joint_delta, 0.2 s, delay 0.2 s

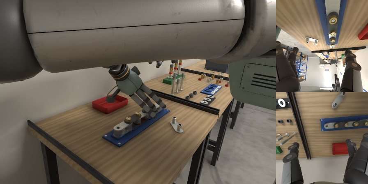R joints 133 36 -121 121 -70 27 81, 451 -177 249, 0 0 -100, 0 100 0, 126, tips 0 -76 145, 23 103 129, 0 74 147, -23 103 129. L joints 79 57 -85 125 -56 14 -37, 407 73 146, -10 -63 -77, 96 -25 7, 126, tips 0 76 145, 23 -103 129, 0 -74 147, -23 -103 129. Torso joints 768. Base. Camera 54 580 415, 55 -75 -36, -79 -61 6

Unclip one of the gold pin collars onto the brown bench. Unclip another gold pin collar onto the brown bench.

R502500501500499502499500t500500500 L635424370502493489586500t500500500i500500500r500500500 T499 B500500500
